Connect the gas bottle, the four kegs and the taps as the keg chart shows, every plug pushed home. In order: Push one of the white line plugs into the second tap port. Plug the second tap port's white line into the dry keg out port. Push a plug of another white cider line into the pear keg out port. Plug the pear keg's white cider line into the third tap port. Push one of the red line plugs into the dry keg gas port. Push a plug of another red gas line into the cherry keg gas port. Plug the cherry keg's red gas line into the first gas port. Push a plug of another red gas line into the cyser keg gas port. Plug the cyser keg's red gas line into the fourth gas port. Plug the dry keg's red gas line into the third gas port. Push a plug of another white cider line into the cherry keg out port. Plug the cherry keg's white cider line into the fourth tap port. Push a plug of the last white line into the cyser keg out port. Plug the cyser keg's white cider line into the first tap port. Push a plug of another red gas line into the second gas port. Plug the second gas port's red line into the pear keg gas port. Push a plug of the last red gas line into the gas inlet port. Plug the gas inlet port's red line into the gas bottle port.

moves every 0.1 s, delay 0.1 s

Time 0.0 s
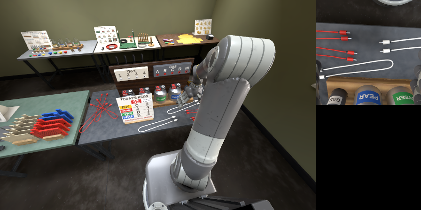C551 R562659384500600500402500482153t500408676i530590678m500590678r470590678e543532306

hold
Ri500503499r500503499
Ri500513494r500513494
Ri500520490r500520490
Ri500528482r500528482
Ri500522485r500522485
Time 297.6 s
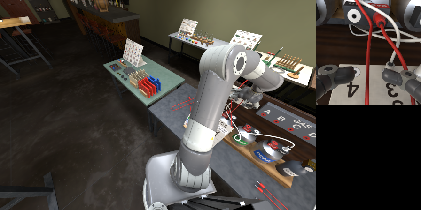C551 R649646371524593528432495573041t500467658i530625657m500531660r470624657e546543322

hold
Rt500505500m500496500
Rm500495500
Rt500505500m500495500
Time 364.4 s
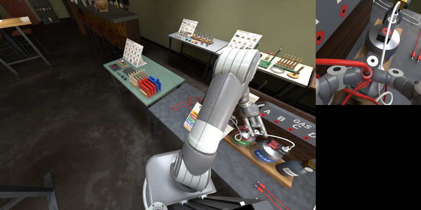C551 R664657336563568462456491410011t500479658i530608670m500513660r470595676e558545321

hold
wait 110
R501495501497497499500
R502489501493493497500
R502484502488488495500
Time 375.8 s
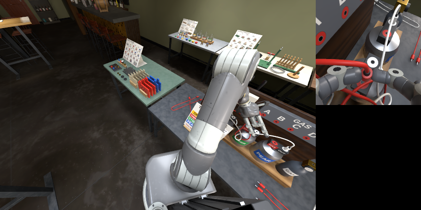C551 R664655336565566462459489409011t500479658i530608670m500513660r470595676e557545321

R503481503484484494500
R505479503482483494500
R505479504482482494500
R505480504482482495500
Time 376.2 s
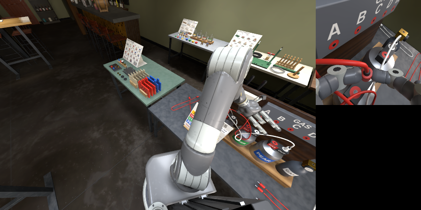C551 R666647338579551466480468407011t500479658i530608670m500513660r470595676e552544322

R504481503482482495500
R504482503483482495500
R504483504483481496500
R503485504483481496500
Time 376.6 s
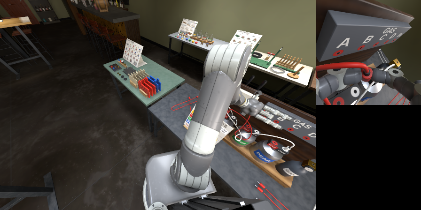C551 R668638340590538478503444417011t500479658i530608670m500513660r470595676e548541320

R503486503483481496500
R502487504484481496500
R501489504484480496500
R501491503484480496500
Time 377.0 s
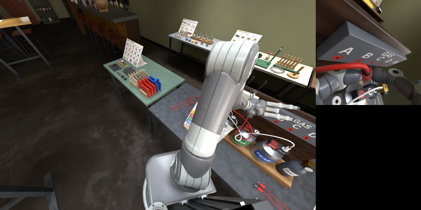C551 R670632342596529496521424438011t500479658i530608670m500513660r470595676e546538314

R500492503485480496500
R500493504485479496500
R500495503486479496500
R499496503486479496500
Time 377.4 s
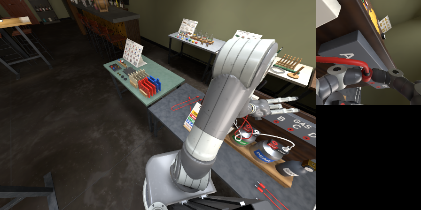C551 R670628344594525522531410470011t500479658i530608670m500513660r470595676e549533305

R499497503487479495500
R499499502488479495500
R499501501488479495500
R500503500488479493500
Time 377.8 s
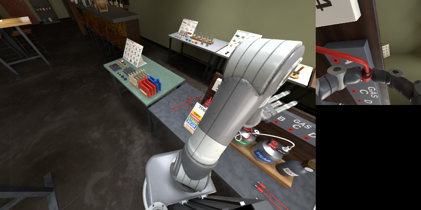C551 R669628346587525543530405496011t500479658i530608670m500513660r470595676e552532300

R500505500488479493500
R500507500488478493500
R501508498488478492500
R501511496488478492500
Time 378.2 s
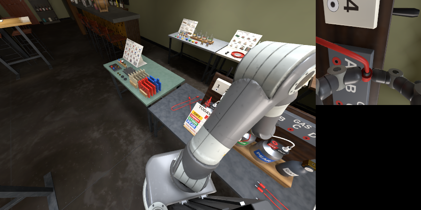C551 R668631346570527566513404525011t500479658i530608670m500513660r470595676e560533297

R502513496488478491500
R502515494488478491500
R503517493488479491500
R503519492488479491500
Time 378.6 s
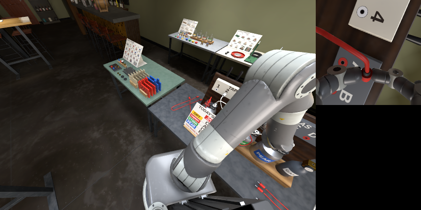C551 R668637344553532579492410542011t500479658i530608670m500513660r470595676e569537299

R503521492488479490500
R504522492488479490500
R504522492487480491500
R505520494487482492500
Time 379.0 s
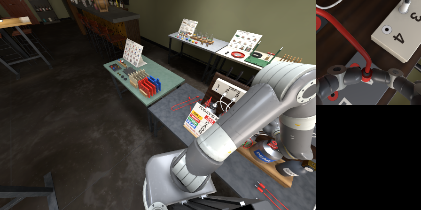C551 R669647341532541585464422551011t500479658i530608670m500513660r470595676e580545302

R504517496489483493500
R504512498491487495500
R504507500494492496500
R502503502497496498500
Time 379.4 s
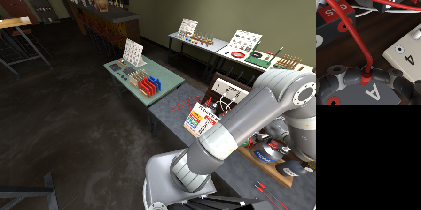C551 R670654340516553583444435552011t500479658i530608670m500513660r470595676e588553306

hold
hold
hold
R504499504498501502500
